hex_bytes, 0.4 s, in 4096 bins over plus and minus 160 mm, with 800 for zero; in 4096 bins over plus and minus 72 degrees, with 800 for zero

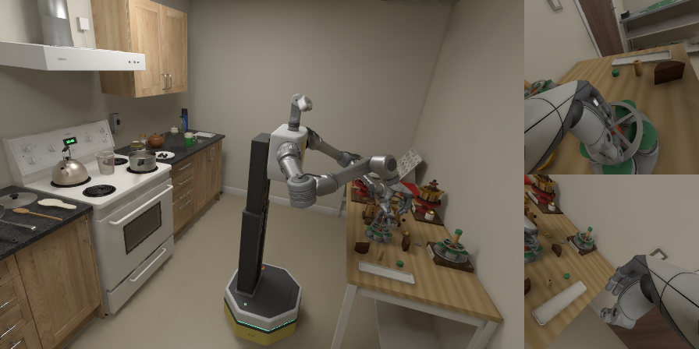R 612 529 1037, 0 100 0, 100 0 2, 33, tips 15 26 134, 25 75 135, 7 75 135, -11 43 71. L 798 862 1451, -23 97 -9, -35 0 94, 26, tips 15 -21 122, 17 -80 123, 7 -47 80, -11 -44 71. Base. Camera 1772, 3 37 93, 100 -9 0

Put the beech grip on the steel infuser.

800800800800800800AF78008008008008008008008008008008008009147546228028007F9BE8800800800800800800800800800800800800800800800
